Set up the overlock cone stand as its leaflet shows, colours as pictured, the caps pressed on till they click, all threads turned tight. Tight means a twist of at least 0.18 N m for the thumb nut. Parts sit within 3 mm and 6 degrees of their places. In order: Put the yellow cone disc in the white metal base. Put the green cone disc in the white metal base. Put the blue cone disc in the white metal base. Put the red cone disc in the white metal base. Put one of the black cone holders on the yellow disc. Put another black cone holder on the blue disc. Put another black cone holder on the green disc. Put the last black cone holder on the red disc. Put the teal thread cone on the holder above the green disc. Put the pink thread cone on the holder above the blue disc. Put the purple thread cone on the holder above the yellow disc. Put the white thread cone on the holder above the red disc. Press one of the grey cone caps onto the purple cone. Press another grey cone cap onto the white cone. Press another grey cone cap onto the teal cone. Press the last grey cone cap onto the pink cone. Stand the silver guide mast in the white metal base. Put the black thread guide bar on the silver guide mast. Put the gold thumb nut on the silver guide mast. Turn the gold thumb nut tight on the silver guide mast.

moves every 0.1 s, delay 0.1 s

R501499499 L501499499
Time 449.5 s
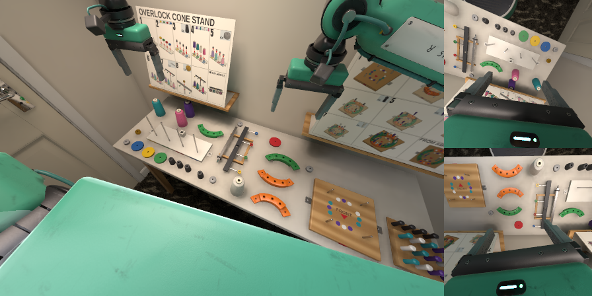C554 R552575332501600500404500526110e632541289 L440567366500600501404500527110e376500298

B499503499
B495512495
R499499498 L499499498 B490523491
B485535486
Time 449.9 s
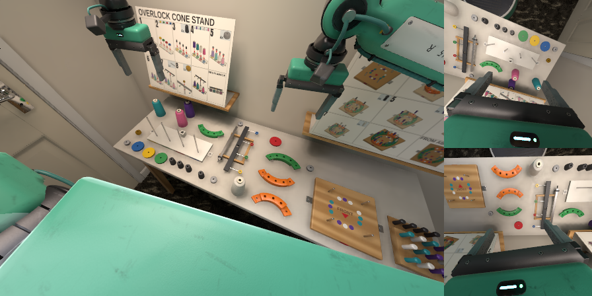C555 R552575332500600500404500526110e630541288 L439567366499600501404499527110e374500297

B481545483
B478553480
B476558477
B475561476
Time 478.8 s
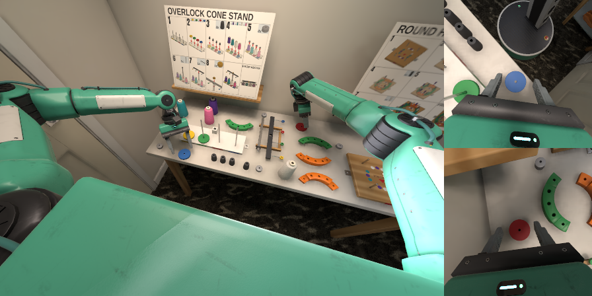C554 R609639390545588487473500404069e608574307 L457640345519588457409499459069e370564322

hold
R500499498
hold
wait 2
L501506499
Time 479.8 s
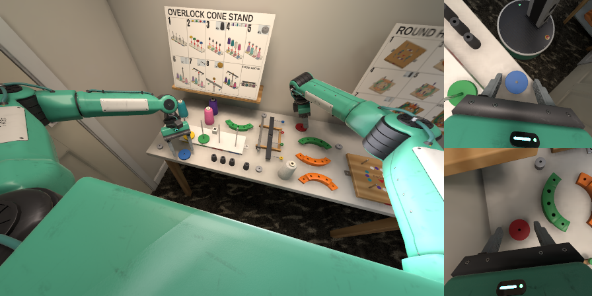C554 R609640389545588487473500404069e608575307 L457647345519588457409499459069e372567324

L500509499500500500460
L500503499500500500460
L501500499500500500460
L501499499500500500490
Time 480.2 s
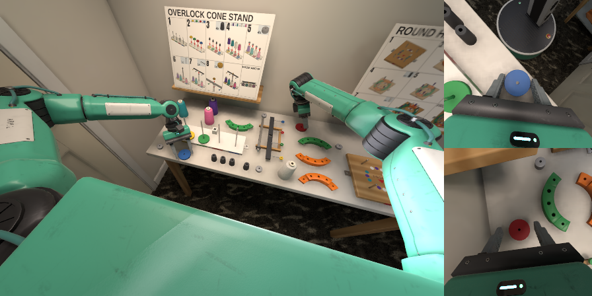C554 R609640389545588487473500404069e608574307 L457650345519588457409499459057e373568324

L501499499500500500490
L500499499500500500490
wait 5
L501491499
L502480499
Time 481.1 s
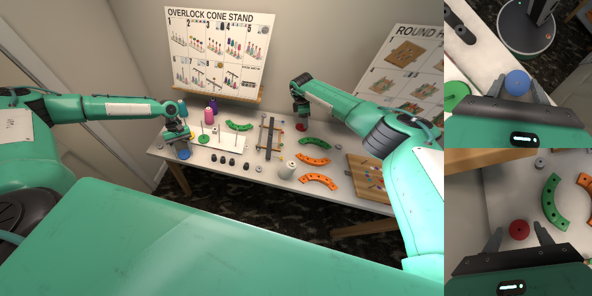C555 R609640389545588487473500404069e608574307 L457649345519588456409499459056e372567324

L504466499501501500500
L509457500500502500500
L523452501500506500500e515484515
L536453502500509500500e528483527
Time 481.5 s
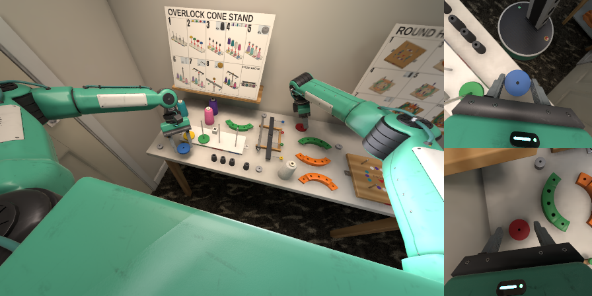C554 R609639390545588487473500404069e608574307 L462633346518588456407500462056e374562325

L549459504500512501500e543485535
L556467504500514500500e553487538
L560471504500516500500
L561471504500516500500
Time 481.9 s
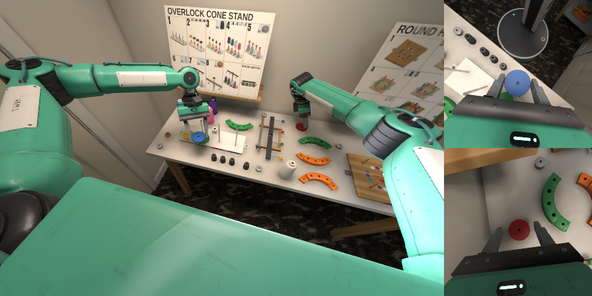C555 R609639389545588487473499404069e608574307 L483617348508588454402499481056e393555339

L561472504500515500500
L559475504500515499500
L554482507500513499500e562492517
L546492510500511500500
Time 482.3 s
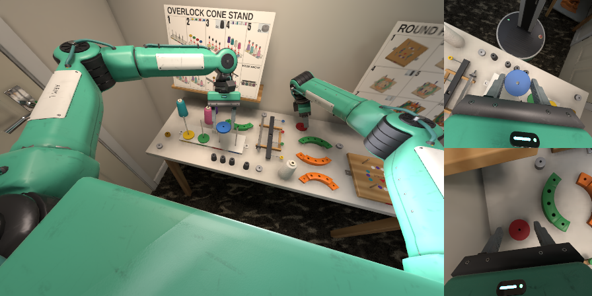C555 R609639389545588487473500404069e608574307 L508607350498588452400499503056e420551349

L530504512501507500500
L516513512
L505512509
L500506503
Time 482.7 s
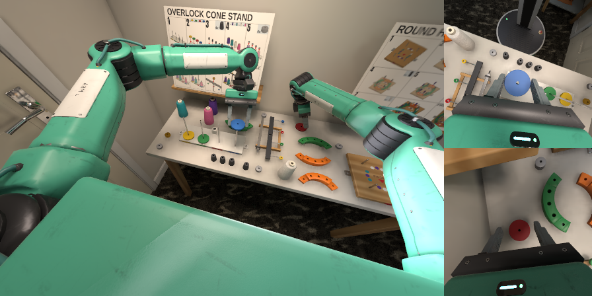C555 R609639389545588487473500404069e607574307 L516611355495588453400499509056e431553351

L499501499
L499500499500500500500
hold
hold
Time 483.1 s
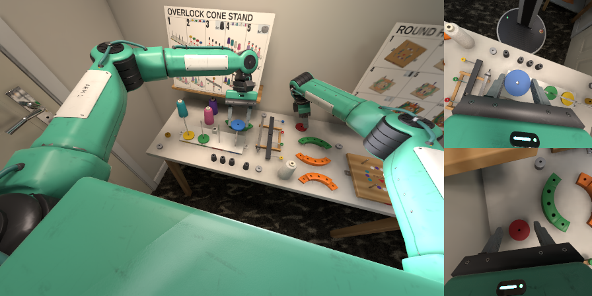C555 R609639389545588487473500404069e607574307 L516612355495588453400499509056e431554351

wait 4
L499499499
hold
hold
hold
L499501499
L499503499
L499505499
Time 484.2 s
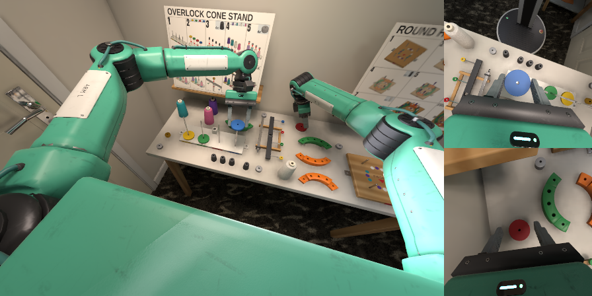C555 R609639389545588487473500404069e607574307 L516612355495588453400499509056e431554351

L499505499
L500505499
L500505499
L500505499
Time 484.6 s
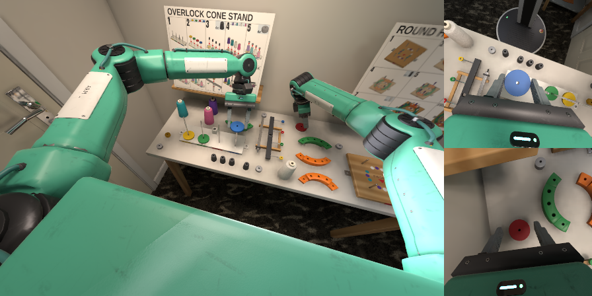C555 R609639389545588487473500404069e607574307 L516615355495588453400499509056e431556351

L499505499
L499504499
hold
hold
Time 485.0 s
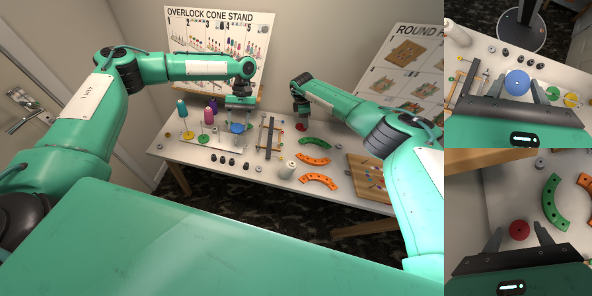C555 R609639389545588487473500404069e607574307 L516617355495588453400499509056e431557351

hold
R499506498 L499507499
R499514498 L499517499
R499519499 L499527499e505512501
R499518499 L499532499
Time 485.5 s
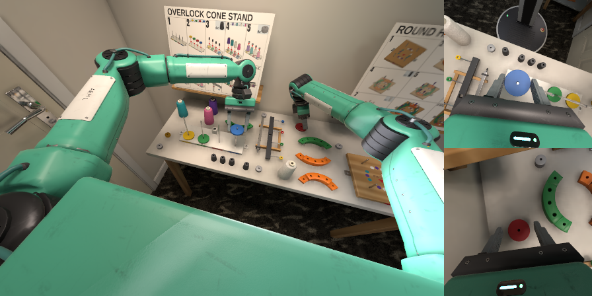C554 R609643389545588487473500404069e606577307 L516622356495588453400499509056e431559352

R499513498 L499535499
R500507498500500500460 L499536498
R499503499500500500460 L499534498
R499501499500500500460 L499531499
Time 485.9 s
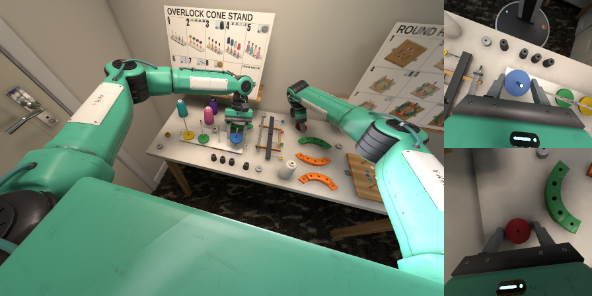C555 R609648389545588487473499404057e605579307 L516636355495588453400499509056e433567352

R499500498500500500490 L499525499e506513499
R499500498500500500490 L499517499e505509499
R500500498501500500490 L499509499e505505500
L499504499500500500512e503503500
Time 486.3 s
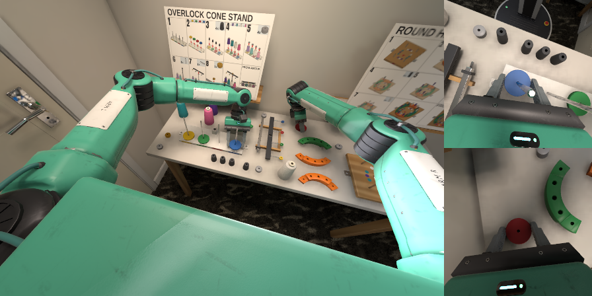C554 R609649389545588487473500404056e605579307 L516646356495588453400499509056e434572351

R500500499500500500500 L499501499
hold
hold
hold
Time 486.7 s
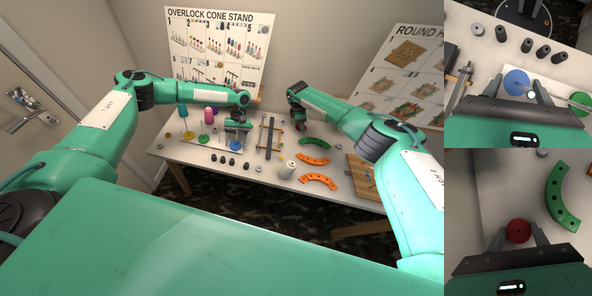C554 R609649389545588487473500404056e605579308 L516646356495588453400500509068e434571351

hold
R499492499 L501493498
R497482499 L501483500
R491469501 L501471506
R483461502500499500500 L501463513
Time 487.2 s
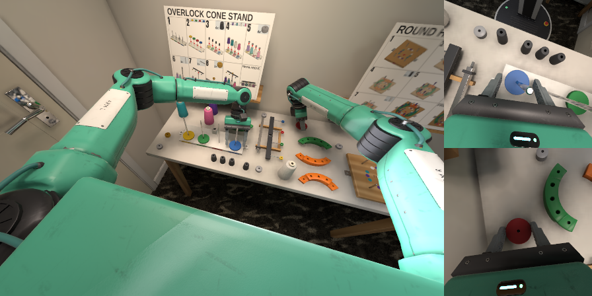C555 R607642389545588487473500404056e606576307 L516640356495588453400499509068e434568351

R472455503500498500500 L499456520
R464453501500496500500 L494453524e502476501
R457456497500493500500 L480456524
R451461494500490500500 L465462521
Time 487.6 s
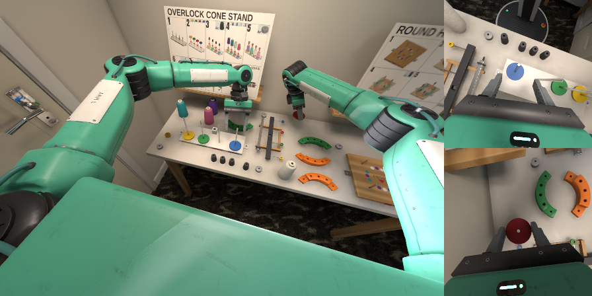C555 R593624390546588490479500402056e604567309 L513623366495588453400499509068e432559352

R446468490500488500500 L452473517
R443475487500486500500 L444482513e461490493
R441483483499483500500e487482506 L441486511e458492490
R439490481499482500500e484482506 L441486510e459492488
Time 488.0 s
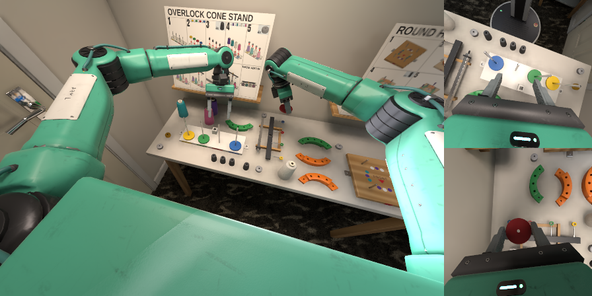C555 R570614385547588500500500400056e601560311 L491614372495588453400500509068e415554348

R438492480500481501500e483484506 L442486510
R439495479500481501500e479483507 L445487510
R440495479500481501500 L452488509
R439495479499481500500 L459490507
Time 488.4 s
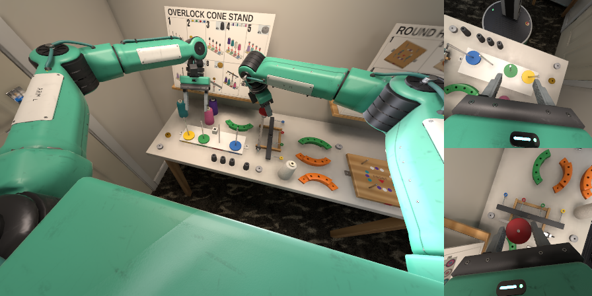C554 R544611377545588513527500404056e593552314 L468609377496588453400500509068e400552342

R439495479499481501500 L470492505
R440495479500480501500 L479495503
R441495479500480501500 L490496501
R443495480500482500500
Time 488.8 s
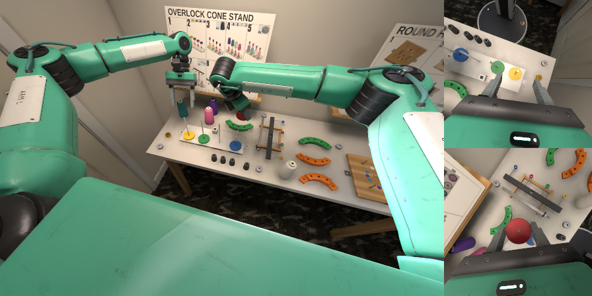C555 R519610369540588525554500416056e581551317 L458606379495588453400499509068e394552339

R449496482500484500500
R458497485500486501500
R471501489500490501500
R484506493501495500500
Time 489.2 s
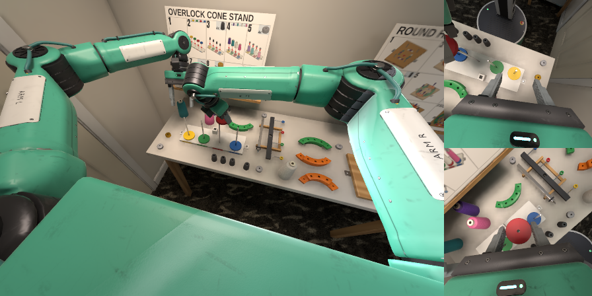C554 R501609363534588532569499428056e571550318 L458606379495588453400499509068e395551340

R494506497
R499503499
R501501499500500501500
hold
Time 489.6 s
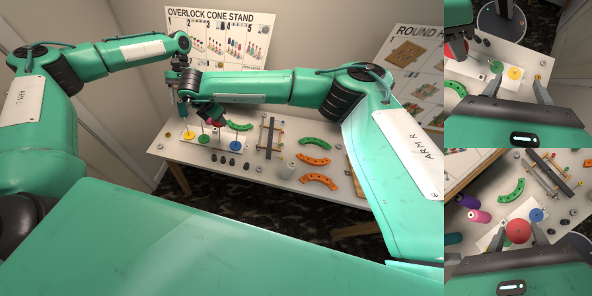C555 R499611363534588533570500429056e569551318 L458606379495588453400499509068e395551340

hold
hold
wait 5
R501501499 L502499499
R502503500
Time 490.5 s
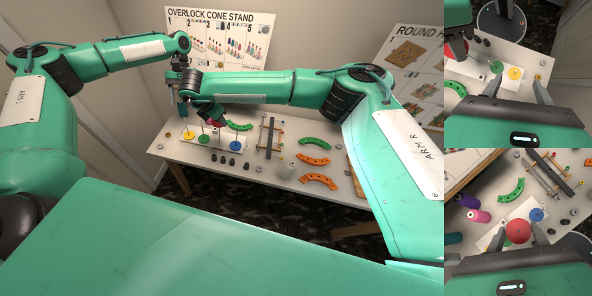C554 R499612363533588533570500429056e569552318 L459606379495588453400499509068e395552340

R503504500 L501499498
R502504500
R501504499
R501505499
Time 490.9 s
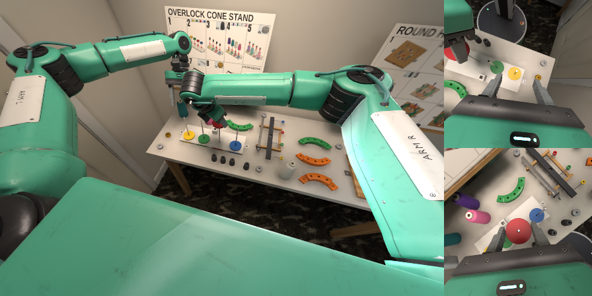C554 R500614363533588533570500429056e570553319 L459606379495588453400499509068e395552340

R501505499
R501505499
R501505498
R500504498
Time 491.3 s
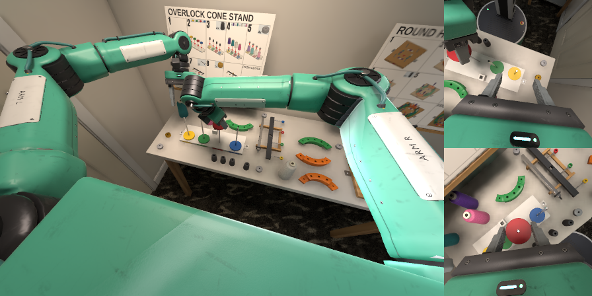C555 R500616363533588533570500429056e570554319 L459606379495588453400499509068e395552340

hold
hold
R501499499
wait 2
R501507499
R501516499
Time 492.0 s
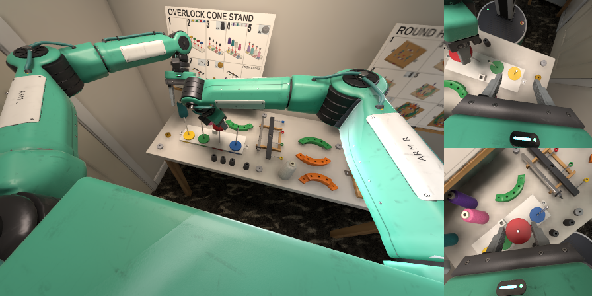C554 R500617363533588533570500429056e570555319 L459606379495588453400499509068e395552340

R500525499
R500531498
R500535498
R501535499
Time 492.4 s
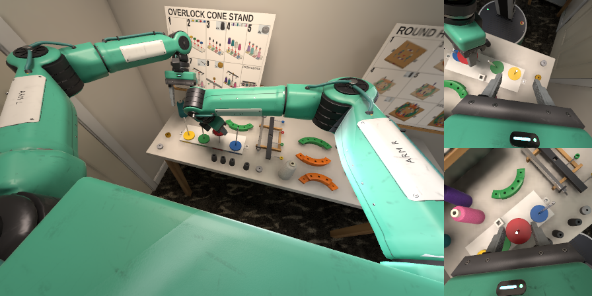C555 R500629363533588533570500429056e568562319 L459606379495588453400499509068e395552340

R501533499
R501531498
R501524498
R500517498
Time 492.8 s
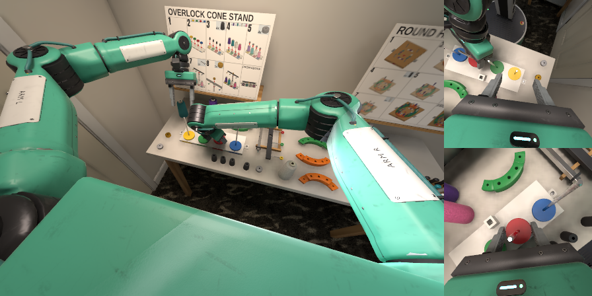C555 R500643363533588533570500429056e567570318 L459606379495588453400499509068e395552340

R500509498
R501504499500500500513
hold
R501502499
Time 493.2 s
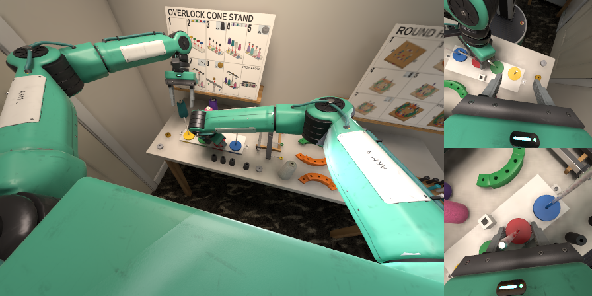C554 R500646363534588533570500429069e566571319 L459606379495588453400499509068e395552340

hold
R501499499
R501492499
R501482499
R501468499500500500500
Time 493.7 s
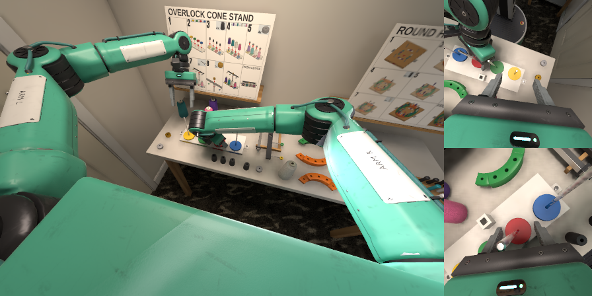C555 R500644363533588533570500429069e567569318 L459607379495588453400499509068e395552340

R501458499
R501449500e505469501
R503444499499500501500
R512442498497500503500
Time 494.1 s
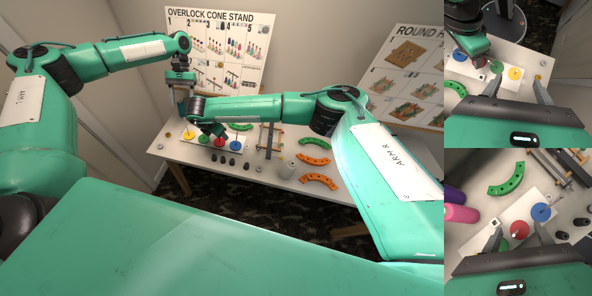C555 R500627363533588533570500429069e570558319 L459606379495588453400499509068e395552340

R524446497495500505500 L501497499
R541459496492500508500 L503490497500503500500
R553474494489500511500 L506483493500507500500e506491502
R561488493487500513500 L512490483500518500500e512482504
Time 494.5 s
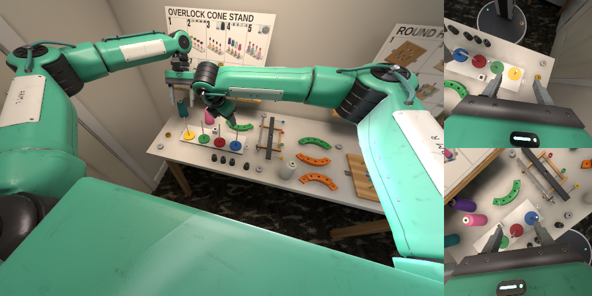C555 R512607362525594525571500429069e590551315 L459604378494588453401500512068e396550340

R562497493486500514500 L518502474501528500500e516484506
R557502494487501513500 L523514467500537500500e523486509
R547502495489501510500 L525521463500542500500e527493511
R534501495492500507500 L526524461500544500500e529499512
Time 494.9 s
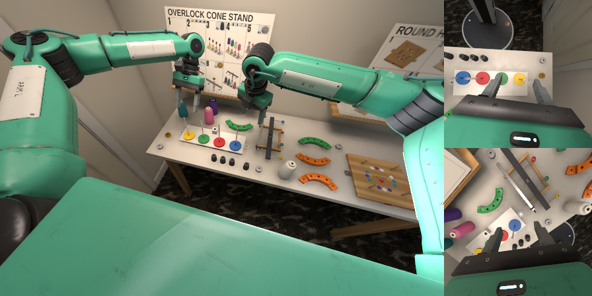C554 R536606360506600507570500429069e612556306 L467607367475588460415499553068e403544343

R524500496495500505500 L526525461500544500473e530504512
R513500498497500503500 L527525461500544500500e532505512
R505500499 L528525461499544500500e535508512
L527525462499543499500e536510511
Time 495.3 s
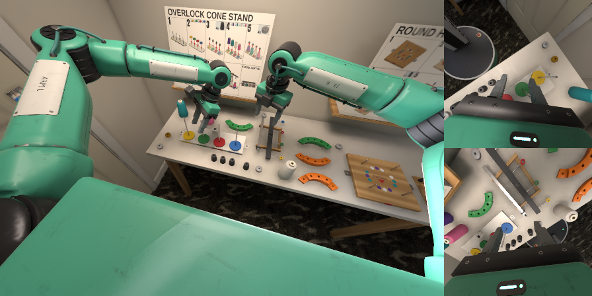C554 R544606359500600500571500429069e618558302 L478617352455588484464499593041e416545348

L526527464500541499500e537511510
L523529475500534499500e534513508
L519532487500526500500e529516506
L512528499500515500500
